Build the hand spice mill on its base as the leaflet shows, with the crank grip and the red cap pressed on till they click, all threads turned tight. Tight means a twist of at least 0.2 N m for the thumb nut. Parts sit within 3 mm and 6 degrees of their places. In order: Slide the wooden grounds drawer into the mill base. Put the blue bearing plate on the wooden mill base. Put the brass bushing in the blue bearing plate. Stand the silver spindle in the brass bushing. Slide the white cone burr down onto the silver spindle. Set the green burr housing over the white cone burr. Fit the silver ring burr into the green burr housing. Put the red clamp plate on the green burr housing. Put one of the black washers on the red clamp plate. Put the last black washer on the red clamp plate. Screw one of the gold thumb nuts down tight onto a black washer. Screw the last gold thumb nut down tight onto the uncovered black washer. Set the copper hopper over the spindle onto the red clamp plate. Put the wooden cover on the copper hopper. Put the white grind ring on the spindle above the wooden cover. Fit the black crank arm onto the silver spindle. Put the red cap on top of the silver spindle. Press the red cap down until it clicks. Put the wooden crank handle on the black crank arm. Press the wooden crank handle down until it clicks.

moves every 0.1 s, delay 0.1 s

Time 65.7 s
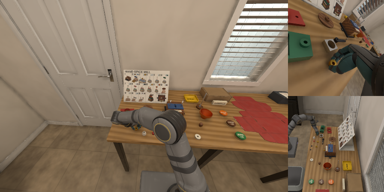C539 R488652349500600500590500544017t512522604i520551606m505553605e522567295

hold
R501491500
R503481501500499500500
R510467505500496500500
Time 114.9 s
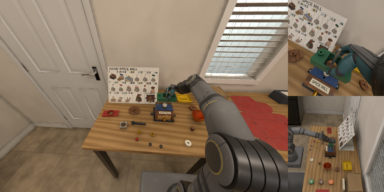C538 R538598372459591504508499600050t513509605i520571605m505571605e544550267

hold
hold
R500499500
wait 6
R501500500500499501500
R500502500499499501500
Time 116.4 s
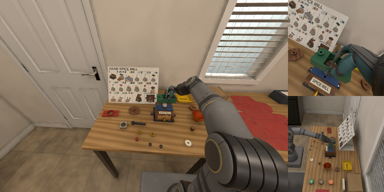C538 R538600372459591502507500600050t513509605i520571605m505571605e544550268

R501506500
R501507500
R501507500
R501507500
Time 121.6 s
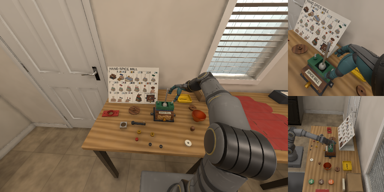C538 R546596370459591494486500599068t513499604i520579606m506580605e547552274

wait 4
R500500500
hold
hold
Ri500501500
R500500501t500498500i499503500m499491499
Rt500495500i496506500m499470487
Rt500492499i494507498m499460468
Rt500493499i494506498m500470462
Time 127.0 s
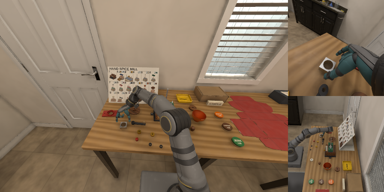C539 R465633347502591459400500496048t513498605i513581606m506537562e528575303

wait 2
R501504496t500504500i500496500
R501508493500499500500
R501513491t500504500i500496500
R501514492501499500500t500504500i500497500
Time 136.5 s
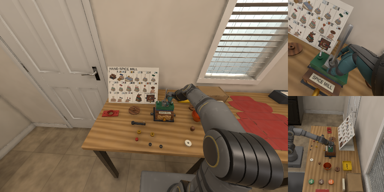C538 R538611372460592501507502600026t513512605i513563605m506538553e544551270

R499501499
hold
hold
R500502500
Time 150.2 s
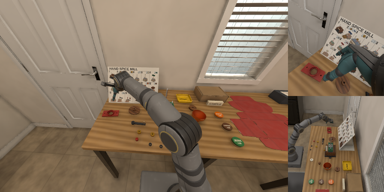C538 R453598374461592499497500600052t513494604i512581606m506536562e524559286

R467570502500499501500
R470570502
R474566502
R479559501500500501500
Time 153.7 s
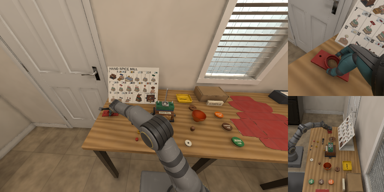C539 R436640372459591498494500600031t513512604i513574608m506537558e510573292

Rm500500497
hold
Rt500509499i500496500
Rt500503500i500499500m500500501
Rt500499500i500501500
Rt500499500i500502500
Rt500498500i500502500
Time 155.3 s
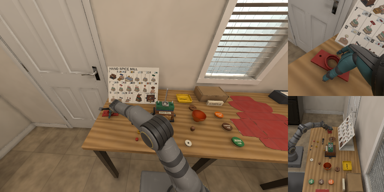C539 R436640371459591498494500600056t513494605i513587604m506536562e510573292

R501477500
R501483500
hold
hold
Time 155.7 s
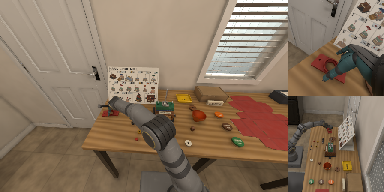C539 R436634371459591498494500600055t513494605i513586605m506537562e511571291

hold
hold
hold
R501501500
R500503500
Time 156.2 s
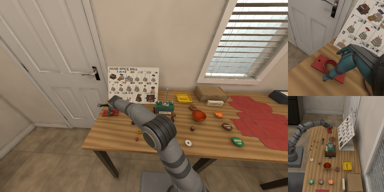C539 R436633371459591498494500600055t513494605i513585605m506537562e512571291

hold
hold
hold
hold
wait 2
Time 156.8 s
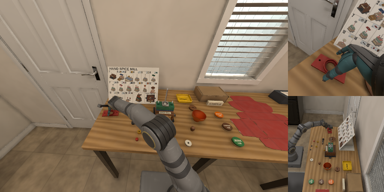C539 R436634371459591498494500600055t513494605i513585605m506537562e511571291

hold
R501504501t500505500i500495500
R501509502500499500500
R501514503i500495500
R501515503500498500500t500503500i500495500
R501514502t500504500i500495500
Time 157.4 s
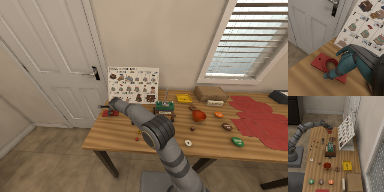C539 R436637372459591497493500600047t513499605i513579605m506537562e511572292

R501511501t500504500i500495500
Rt500504500i500495500
R501505501t500504500i500495500
Ri500495500
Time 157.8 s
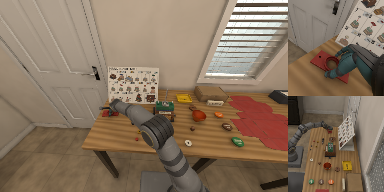C539 R436640372459591497492500600039t513503605i513573605m506537562e510573293

R501501500t499503500i499495500
Rt499503500i499500500
Rt500499500i500499500
Rt501504500i501493500
Rt500510500i501487499m500500497
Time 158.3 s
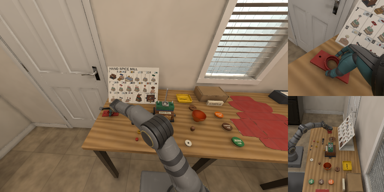C539 R436641372459591497492500600035t513505605i513570605m506537562e510574293

Rt500513499i501486498
Rt500513499
Rt500515499i501487498m500500497
hold
R501498501m500500497
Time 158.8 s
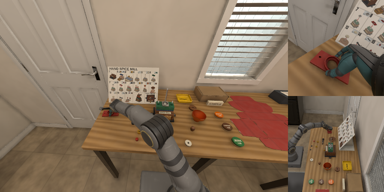C539 R436641372459591497492500600033t513506605i513567605m506537558e510574293

R501491500
R502481500t501515499m500500497
R506465500500501500500
R512452500500502500500
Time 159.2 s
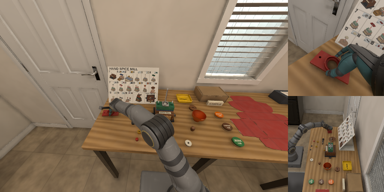C539 R436638372460591497492500600033t512507605i513567605m506537555e511573293

R521442500500503500500
R530436500500503500500m500501499
R537434500500503500500
R542434500500503500500
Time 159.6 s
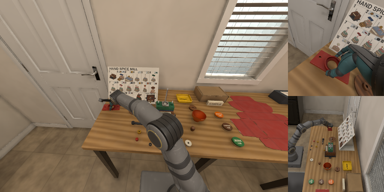C539 R442621373459591498495500600033t512507605i513567605m506537553e515568290

R545436499
R547437500500503500500
R548438500500503500500
R549438500500503500500
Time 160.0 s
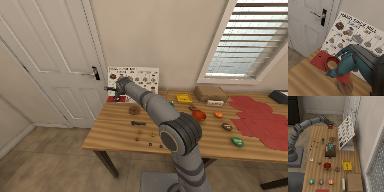C539 R455602373459591499498500600033t512507605i513567605m506538553e524561284

R548439499500503500500
R546440499500503500500
R541446499
R534454500
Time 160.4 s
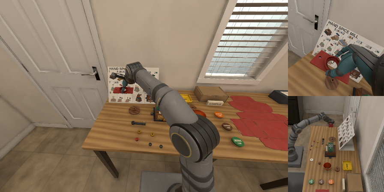C538 R471582376459591502502499600033t512507605i513567605m506538553e530555282

R523468500499501500500
hold
hold
hold
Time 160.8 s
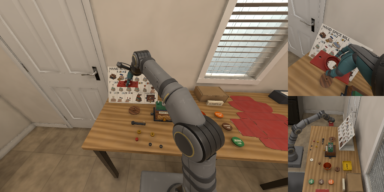C538 R478572375459591501504500600033t512507605i513567605m506538553e532555282

hold
hold
Rt503514499
hold
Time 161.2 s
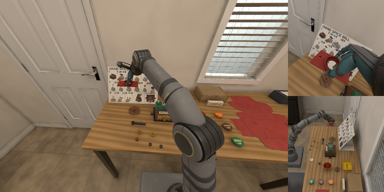C538 R478572375459591501504500600033t512507605i513567605m506538553e532555282

B500497500
B500487500
Rt500514499 B500472500
B500457500
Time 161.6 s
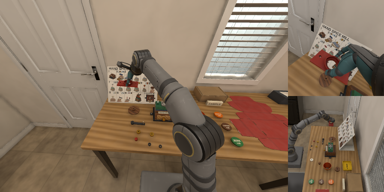C538 R480572375460591501504500600033t515507605i513567605m506538553e533555282

B500445499
B500438499
B500436499
B500438500
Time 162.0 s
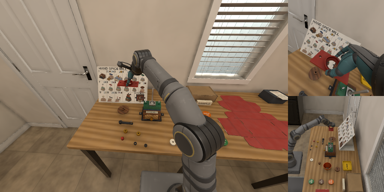C539 R481574372459591501502500600033t514507605i513567605m506538553e533556280

B499444499
B499454499
B500467500
B501482500
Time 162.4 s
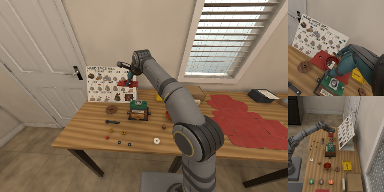C538 R477570375459591501504500600033t514507605i513567605m506538553e529553282

hold
Rt499514499
hold
hold
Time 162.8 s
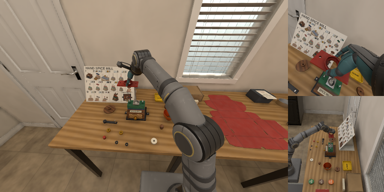C538 R477568372459591501503500600033t513507605i513567605m506538553e533551279

R504499500
R514500500500501500500
R526503499
R533513499500502500500
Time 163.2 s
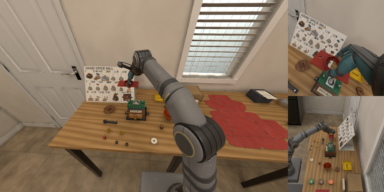C538 R479568372459591501503500600033t512507605i513567605m506538553e533550279

R531525499500502500500
R522538500
R513547500
R506552500
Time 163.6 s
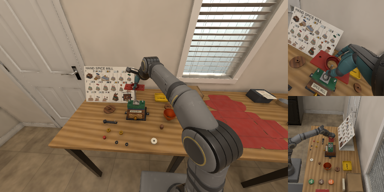C538 R487575372459591502505500600033t512507605i513567605m506538553e536548274

R503554500
R502549500
R501541500
R501527499
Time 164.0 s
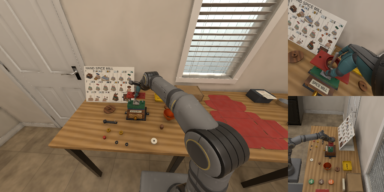C538 R488591372459591502505500600033t512507605i513567605m506538553e537548272

R501515500
hold
R501501500t502514499
hold
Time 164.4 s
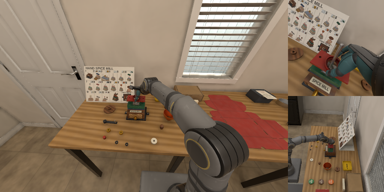C538 R488597372459591502505500600033t512507605i513567605m506538553e537548272

hold
hold
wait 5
R500501501501500499500
R499502503501499498500
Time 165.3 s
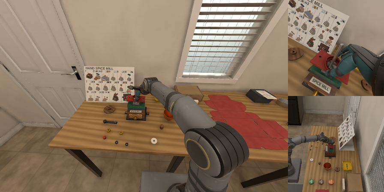C538 R488596372459591502505500600033t513507605i513567605m506538553e537548272

R499504503
R499505502500499498500
R500505501
R500506500
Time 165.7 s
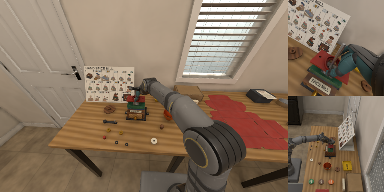C538 R488598373461592502505499600033t513507605i513567605m506538553e537548273

R501506500
R501507500
R501507500
R501508500
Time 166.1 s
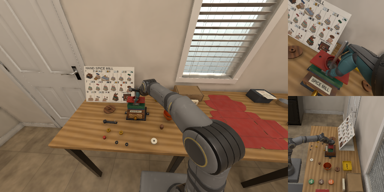C538 R488600373462592502504499600033t513507605i513567605m506538553e537548273

R501508500
R501508500
R501507500
R501507500
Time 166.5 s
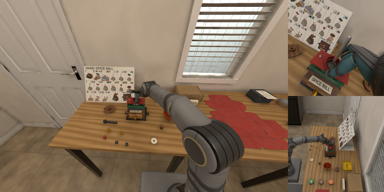C538 R488602373462592502504499600033t513507605i513567605m506538553e536548273

hold
R501503501
hold
hold
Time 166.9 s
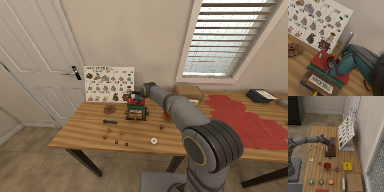C538 R488604373462592502504499600033t514507605i513567605m506538553e536548274

Rt500511499i501489499
Rt500504500i501496500
Rt500499500i500501500
Rt500499500i500501500
Rt500498500i500502500
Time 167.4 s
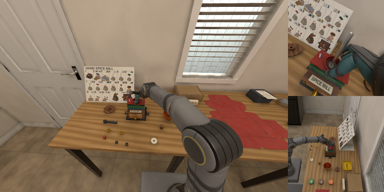C538 R488604373462592502504499600035t514505605i513569605m506538553e536548274

Rt500498500i500502500
Rt500495500i500506500m500500501
Rt499494500i499508500m500499504
Rt499496500i500507500m500498506
Rt499500500m500499506
R501499499i500501500m500500505
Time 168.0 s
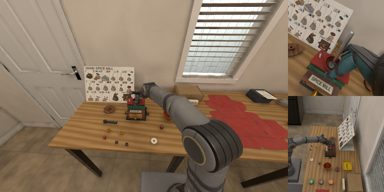C538 R488604373462592502504499600045t513499605i512577605m506536557e536548274

R505492497500501499500
R510484493500503499500m500501502
R517475485500508496500
R522471477499512494500
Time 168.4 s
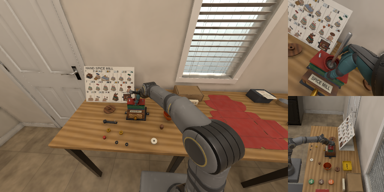C538 R489603372462593503505499600045t513500605i513578605m506536561e537548273

R523472474499514494500
R521477476499513494500
R514484484
hold
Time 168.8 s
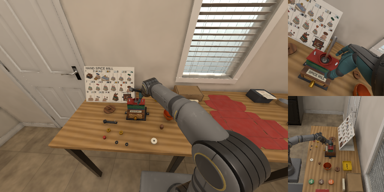C538 R495595365468594506518499598045t513500605i513578605m506537562e539546264

hold
R502499499
hold
hold
